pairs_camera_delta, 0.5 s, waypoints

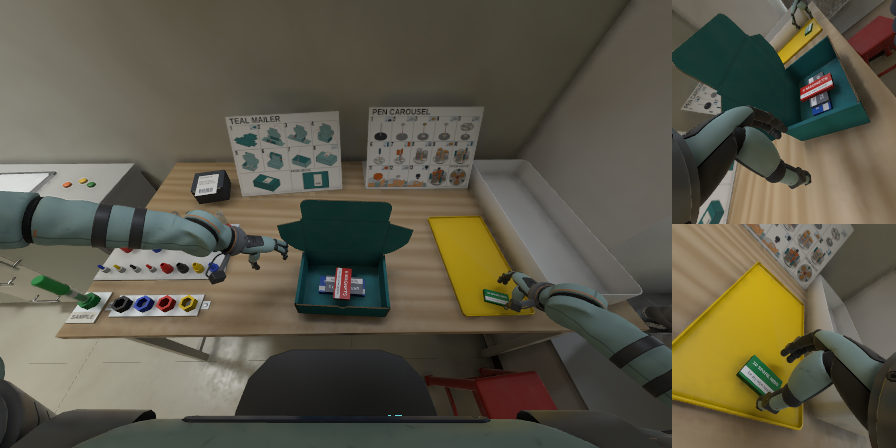R 476 194 631, 0 62 79, 27 -76 60, 63, tips 13 1 105, 18 77 106, 3 77 106. L -172 98 592, 0 60 80, -89 37 -27, 60, tips 13 -3 105, 18 -75 105, 3 -76 106. Base. Head 0 49. Camera 665, 0 -62 -78

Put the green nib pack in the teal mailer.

R: position x=-3 y=+21 z=+28 rotation rx=-0.1 ry=-0.3 rz=-0.4 grip=-15 thumb thumb_x=+0 thumb_y=+7 thumb_z=+0 index index_x=+0 index_y=-5 index_z=+0 middle middle_x=+0 middle_y=-10 middle_z=+0 | L: position x=+0 y=+0 z=+0 grip=-1 thumb thumb_x=+0 thumb_y=+0 thumb_z=+0 index index_x=-1 index_y=+0 index_z=+0 | base forward=+0 left=+0 turn_left=+0.0
